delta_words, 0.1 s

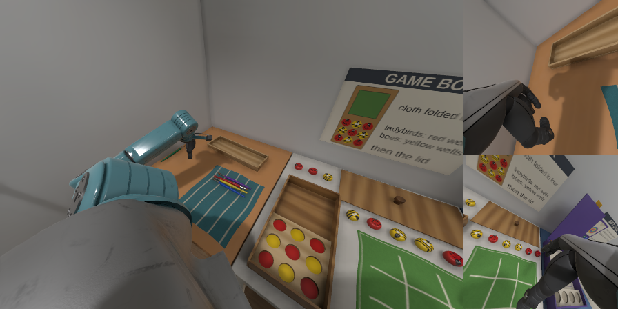R 461 299 66, 0 100 0, 86 0 50, 96, tips 15 -12 123, 21 106 124, 4 106 125. L -190 444 552, -14 98 -12, 19 -10 -98, 12, tips 18 -28 107, 17 -66 108, 6 -44 74. Base. Head 60 38. Camera 505, 0 62 78, 100 0 0

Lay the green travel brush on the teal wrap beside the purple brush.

R right 0 L left 39 away 20 tipaway 2 ccw 9 tipleft 2 open 1t500500500i500500500m500500500 E499500
